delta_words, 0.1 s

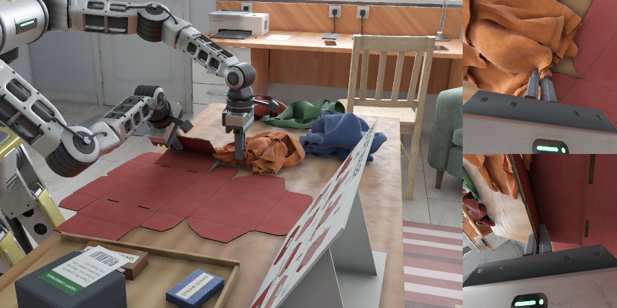R -139 489 1362, 27 77 58, -32 64 -70, 2. L 26 499 1317, 1 100 0, -28 0 -96, 7. Base. Camera 534, 0 35 93, 100 -1 0

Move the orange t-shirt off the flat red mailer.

R right 0 tipaway 0 close 2 L right 6 near 2 cw 1 tipright 1 close 1
